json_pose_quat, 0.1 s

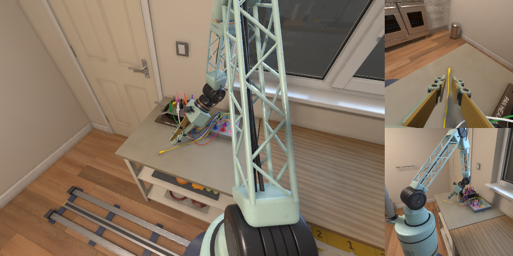R 599 -70 880, 12 64 -76, 98 -19 0, 20. Base. Camera 48 166 1560, 60 -38 -71, -54 -84 0
{"arm": {"position": [0.599, -0.070, 0.880], "rotation": [0.220, -0.723, -0.598, -0.267], "gripper": 0.020}, "base": [0.000, 0.000, 0.000]}

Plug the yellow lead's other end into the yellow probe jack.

{"arm": {"position": [0.605, -0.044, 0.863], "rotation": [0.256, -0.705, -0.585, -0.308]}}
